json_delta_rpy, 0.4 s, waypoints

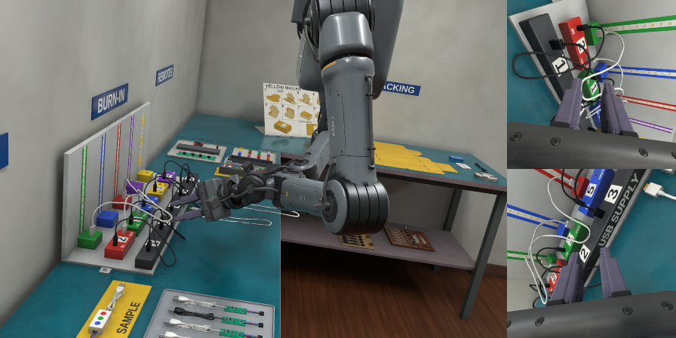R 278 -89 93, 86 -10 -50, -46 -59 -67, 25. L 321 78 128, 85 -17 -50, 41 -40 82, 27. Base. Camera 148 1174 605, 1 -95 -30, -99 -5 14

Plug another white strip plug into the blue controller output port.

{"right": {"position": {"x": -35.2, "y": -1.2, "z": -46.9}, "rotation": {"roll": -36.9, "pitch": 11.2, "yaw": 19.0}}, "left": {"position": {"x": -61.8, "y": -1.8, "z": -46.4}, "rotation": {"roll": 38.1, "pitch": -0.1, "yaw": -23.0}}, "base": {"forward": 0.1, "left": 0.0, "turn_left": 0.0}}
